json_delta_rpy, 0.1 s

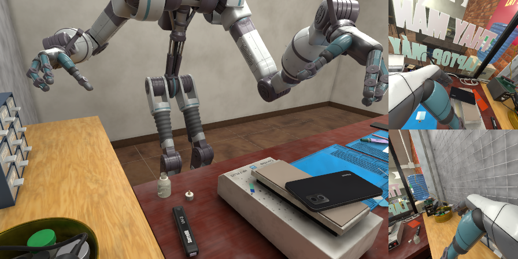R 294 -511 225, 68 35 -64, 62 -74 25, 119, tips 21 -14 152, 34 130 154, 9 130 155. L 773 6 274, 5 -73 -68, -98 -18 13, 119, tips 21 13 152, 30 -130 154, 6 -130 154. Camera 1063 -510 365, -81 45 -38, 48 88 2

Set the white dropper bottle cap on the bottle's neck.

{"left": {"index": {"index_x": -2.0, "index_y": 0.0, "index_z": 0.0}, "middle": {"middle_x": 0.0, "middle_y": 12.0, "middle_z": -1.0}}}
